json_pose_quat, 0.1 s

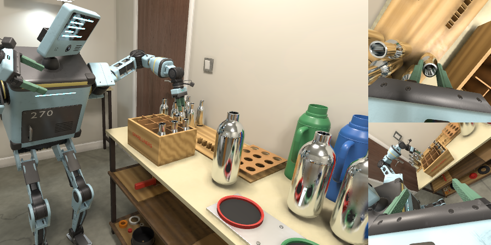R 437 -123 392, -6 88 -48, 84 -21 -50, 110. L 359 626 168, 25 7 -97, 31 -95 1, 32. Base. Camera 1337 -351 542, -66 68 -32, 70 71 8
{"right": {"position": [0.437, -0.123, 0.392], "rotation": [0.461, -0.747, -0.425, -0.221], "gripper": 0.110}, "left": {"position": [0.359, 0.626, 0.168], "rotation": [0.016, -0.979, -0.154, -0.131], "gripper": 0.032}, "base": [0.000, 0.000, 0.000]}

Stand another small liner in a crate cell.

{"left": {"gripper": 0.020}}
